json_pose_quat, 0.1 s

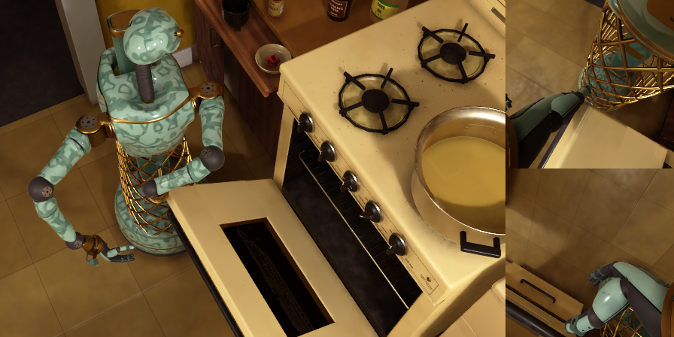R 351 -186 187, 18 97 -17, -4 -17 -99, 70, tips 13 -2 104, 18 81 105, 4 80 105. L 225 9 248, -10 79 -60, 25 60 76, 0, tips 54 -80 67, 18 -79 89, 4 -75 94. Camera 1214 -190 2097, -46 22 -86, 36 93 4
{"right": {"position": [0.351, -0.186, 0.187], "rotation": [0.642, -0.761, 0.074, -0.058], "gripper": 0.070, "thumb": [0.013, -0.002, 0.104], "index": [0.018, 0.081, 0.105], "middle": [0.004, 0.080, 0.105]}, "left": {"position": [0.225, 0.009, 0.248], "rotation": [0.100, -0.091, -0.890, -0.436], "gripper": 0.000, "thumb": [0.054, -0.080, 0.067], "index": [0.018, -0.079, 0.089], "middle": [0.004, -0.075, 0.094]}}

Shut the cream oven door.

{"right": {"position": [0.350, -0.184, 0.188], "rotation": [0.640, -0.762, 0.073, -0.059], "index": [0.018, 0.080, 0.105]}, "left": {"position": [0.221, 0.038, 0.284], "rotation": [0.126, -0.122, -0.865, -0.470], "thumb": [0.054, -0.080, 0.066], "index": [0.019, -0.064, 0.087], "middle": [0.004, -0.070, 0.093]}}
